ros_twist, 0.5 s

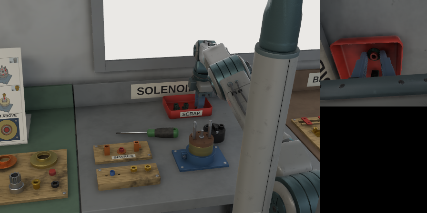R 794 80 21, 12 2 -99, -98 -14 -12, 24. Base. Camera -546 326 730, 88 -7 -47, -6 -100 3

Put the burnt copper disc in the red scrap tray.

twist: {linear: {x: -0.002, y: 0.001, z: 0.047}, angular: {x: 0.00, y: 0.00, z: 0.00}}
gripper: {position: 0.023}
cmd_vel: {linear: {x: 0.000, y: 0.000}, angular: {z: 0.000}}
